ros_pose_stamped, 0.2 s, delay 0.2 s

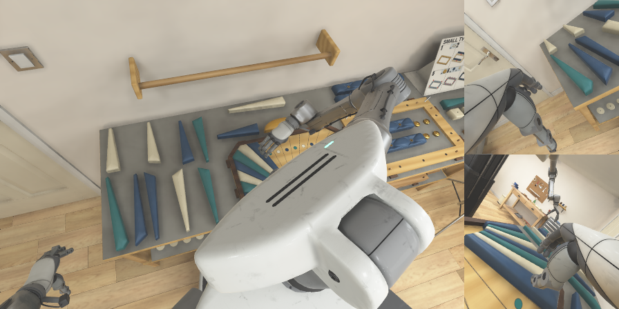R 332 -426 907, 10 45 -89, 4 89 45, 46, tips 13 19 134, 25 82 136, 7 82 135, -12 82 131. L 481 398 974, 0 0 -100, -91 42 0, 104, tips 9 10 133, 25 -112 135, 6 -113 135, -11 -113 131. Base. Camera 108 93 1839, 31 -37 -88, -71 -70 4
right_pose: {position: {x: 0.3323, y: -0.4257, z: 0.9072}, orientation: {x: 0.032, y: 0.971, z: 0.232, w: 0.044}}
right_gripper: {position: 0.0465}
right_thumb: {thumb_x: 0.0135, thumb_y: 0.0195, thumb_z: 0.1343}
right_index: {index_x: 0.0250, index_y: 0.0820, index_z: 0.1357}
right_middle: {middle_x: 0.0066, middle_y: 0.0823, middle_z: 0.1355}
right_ring: {ring_x: -0.0115, ring_y: 0.0822, ring_z: 0.1313}
left_pose: {position: {x: 0.4805, y: 0.3976, z: 0.9740}, orientation: {x: -0.537, y: 0.844, z: -0.001, w: 0.001}}
left_gripper: {position: 0.1037}
left_thumb: {thumb_x: 0.0088, thumb_y: 0.0099, thumb_z: 0.1331}
left_index: {index_x: 0.0249, index_y: -0.1124, index_z: 0.1349}
left_middle: {middle_x: 0.0065, middle_y: -0.1126, middle_z: 0.1353}
left_ring: {ring_x: -0.0114, ring_y: -0.1132, ring_z: 0.1313}
base: {forward: 0.0000, left: 0.0000, turn_left: 0.000}

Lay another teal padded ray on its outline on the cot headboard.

right_pose: {position: {x: 0.3322, y: -0.4269, z: 0.9101}, orientation: {x: 0.032, y: 0.971, z: 0.234, w: 0.044}}
right_thumb: {thumb_x: 0.0132, thumb_y: 0.0198, thumb_z: 0.1342}
right_index: {index_x: 0.0250, index_y: 0.0821, index_z: 0.1356}
right_middle: {middle_x: 0.0065, middle_y: 0.0816, middle_z: 0.1354}
right_ring: {ring_x: -0.0115, ring_y: 0.0821, ring_z: 0.1312}
left_pose: {position: {x: 0.4807, y: 0.3974, z: 0.9742}, orientation: {x: -0.537, y: 0.844, z: -0.001, w: 0.000}}
left_index: {index_x: 0.0249, index_y: -0.1125, index_z: 0.1348}
left_middle: {middle_x: 0.0065, middle_y: -0.1125, middle_z: 0.1353}
base: {forward: 0.0000, left: -0.0001, turn_left: 0.000}
